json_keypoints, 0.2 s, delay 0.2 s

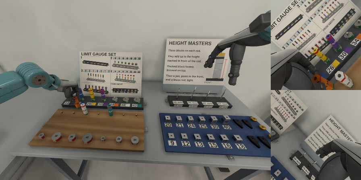R 480 -291 303, 0 0 -100, 100 0 0, 96, tips 15 -12 123, 21 106 124, 4 106 125. L 613 290 94, 0 0 -100, -98 20 0, 6, tips 15 -32 124, 16 -61 125, 6 -44 68. Base. Camera 174 -4 463, 81 -4 -59, -5 -100 0
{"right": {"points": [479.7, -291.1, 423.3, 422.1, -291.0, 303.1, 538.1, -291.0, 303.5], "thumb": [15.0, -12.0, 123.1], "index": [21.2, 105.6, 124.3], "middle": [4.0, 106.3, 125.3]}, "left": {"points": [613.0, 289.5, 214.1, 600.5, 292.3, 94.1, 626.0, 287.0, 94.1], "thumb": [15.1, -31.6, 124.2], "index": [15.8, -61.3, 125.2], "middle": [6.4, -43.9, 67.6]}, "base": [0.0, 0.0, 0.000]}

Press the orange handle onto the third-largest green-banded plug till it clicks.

{"right": {"points": [479.9, -291.5, 423.1, 422.3, -291.3, 302.9, 538.3, -291.3, 303.2]}, "left": {"points": [649.8, 203.1, 229.9, 640.5, 207.1, 109.9, 659.0, 199.6, 109.9], "thumb": [16.2, -44.4, 120.5], "index": [17.3, -49.9, 121.4], "middle": [6.5, -43.9, 64.0]}, "base": [0.1, 0.0, 0.000]}
